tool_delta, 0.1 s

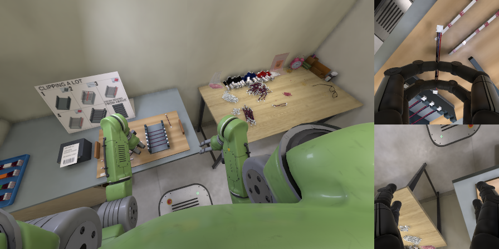R 148 602 229, 0 100 10, -100 0 3, 126, tips 18 -79 144, 18 78 144, -18 78 144, -18 -78 144. L -284 665 258, 0 100 1, -89 -1 45, 0, tips 18 7 129, 18 -6 130, -18 -6 130, -18 6 129. Base. Camera 715, 0 85 53, 100 0 0

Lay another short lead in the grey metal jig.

R500500500t500500500i500500500m500500500r500500500 L494500491501501481500t500498499i500502499m500504497r500497499 B500500500
